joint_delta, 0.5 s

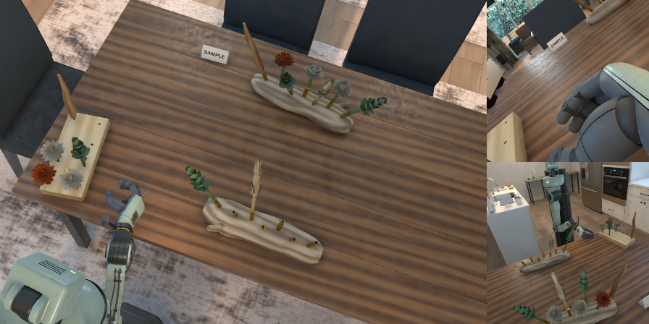R joints -44 -13 138 9 -55 73, 374 391 81, -2 93 -37, 100 -1 -8, 30, tips 20 31 148, 31 81 150, 8 81 150, -13 48 79. Torso joints 439. Camera 146 -364 1746, 35 31 -89, 78 -62 9

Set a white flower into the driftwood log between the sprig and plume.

R281434491184608792499t500500500i499500499r500500500
